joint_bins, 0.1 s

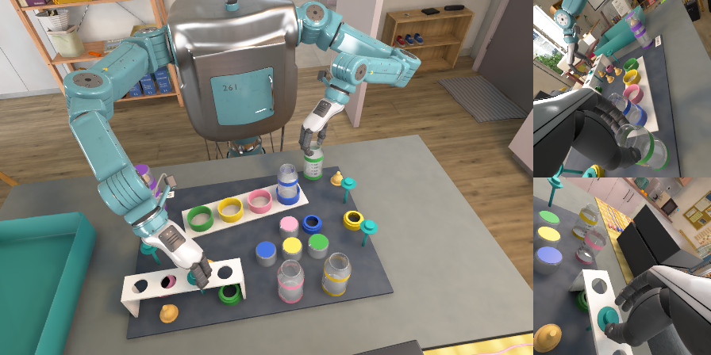R joints 109 31 -112 55 119 -44 -20, 702 -227 123, 0 0 -100, 82 58 0, 31, tips 15 24 124, 21 70 126, 4 70 125. L joints 65 52 -49 131 76 -75 8, 421 136 138, 0 0 -100, -50 87 0, 33, tips 15 -21 124, 21 -69 126, 4 -69 125. Torso joints 237. Base. Camera 1061 -136 734, -68 14 -72, 25 97 -5

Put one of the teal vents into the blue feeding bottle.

126 127 129 126 128 129 127 83 128 128 128 128 128 128 128 128 128 126 129 127 128 126 130 127 50 128 128 128 128 128 128 128 128 128 128 128 128 128
